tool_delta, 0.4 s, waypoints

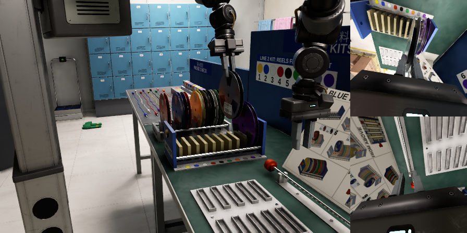R 317 272 651, 0 100 0, -97 0 -25, 22. L 189 130 963, 8 94 -33, 97 1 25, 14. Base. Camera 413, -1 28 96, 100 3 0

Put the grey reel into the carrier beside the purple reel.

R500501500 L499521551499500500496 B500500500
